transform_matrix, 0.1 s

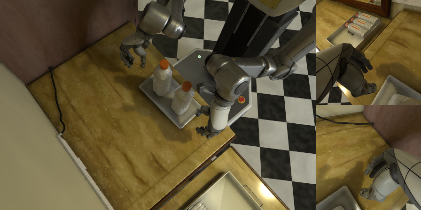R 467 -128 854, 5 37 -93, 53 -80 -29, 36, tips 14 25 134, 25 77 135, 6 77 135, -11 77 131. L 432 197 859, 10 -37 -92, -45 -85 29, 35, tips 14 -25 134, 25 -76 136, 7 -77 136, -11 -77 131. Camera 739 284 1736, -25 -24 -94, -77 63 4
right matrix: 0.846 0.530 0.055 0.467 0.476 -0.798 0.369 -0.128 0.239 -0.286 -0.928 0.854; gripper: 0.036; thumb: 0.014 0.025 0.134; index: 0.025 0.077 0.135; middle: 0.006 0.077 0.135; ring: -0.011 0.077 0.131
left matrix: 0.888 -0.448 0.104 0.432 -0.384 -0.847 -0.367 0.197 0.253 0.286 -0.924 0.859; gripper: 0.035; thumb: 0.014 -0.025 0.134; index: 0.025 -0.076 0.136; middle: 0.007 -0.077 0.136; ring: -0.011 -0.077 0.131

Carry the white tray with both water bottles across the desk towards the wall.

right matrix: 0.911 0.405 0.078 0.455 0.341 -0.846 0.410 -0.119 0.232 -0.347 -0.909 0.837; index: 0.025 0.076 0.135
left matrix: 0.940 -0.311 0.139 0.425 -0.236 -0.888 -0.396 0.193 0.246 0.339 -0.908 0.839; gripper: 0.036; middle: 0.007 -0.076 0.136
